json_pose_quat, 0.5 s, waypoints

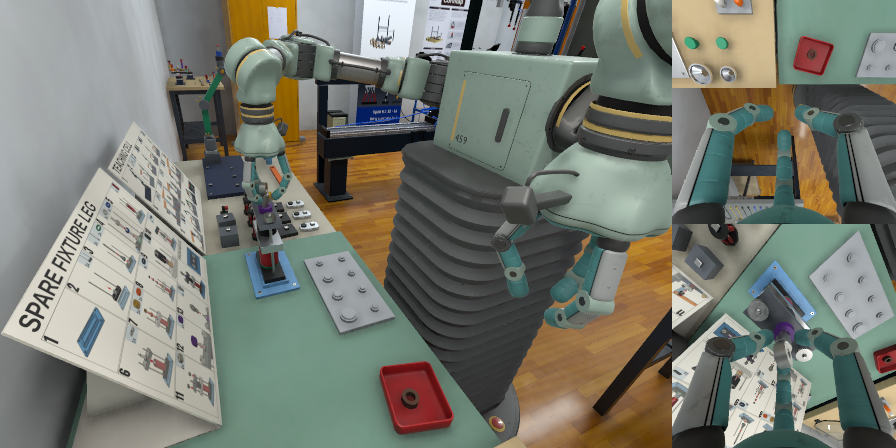R 524 -127 209, 0 0 -100, -29 96 0, 28, tips 0 -22 146, 19 11 146, -20 11 146. L 339 356 290, -1 0 -100, 49 -87 0, 29, tips 0 23 146, 20 -11 146, -20 -11 146. Base. Camera 630 490 505, -35 -79 -51, -92 38 4
{"right": {"position": [0.524, -0.127, 0.209], "rotation": [0.000, -0.149, 0.989, -0.002], "gripper": 0.028, "thumb": [0.000, -0.022, 0.146], "index": [0.019, 0.011, 0.146], "middle": [-0.020, 0.011, 0.146]}, "left": {"position": [0.339, 0.356, 0.290], "rotation": [0.000, -0.967, -0.255, 0.003], "gripper": 0.029, "thumb": [0.000, 0.023, 0.146], "index": [0.020, -0.011, 0.146], "middle": [-0.020, -0.011, 0.146]}, "base": [0.000, 0.000, 0.000]}

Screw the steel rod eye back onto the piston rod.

{"right": {"position": [0.522, -0.127, 0.213], "rotation": [0.000, -0.699, 0.716, -0.002], "gripper": 0.032, "thumb": [0.000, -0.023, 0.146], "index": [0.020, 0.012, 0.147], "middle": [-0.021, 0.012, 0.147]}, "left": {"rotation": [-0.001, -0.969, -0.248, 0.000], "thumb": [0.000, 0.022, 0.146], "index": [0.020, -0.012, 0.146], "middle": [-0.019, -0.010, 0.146]}}
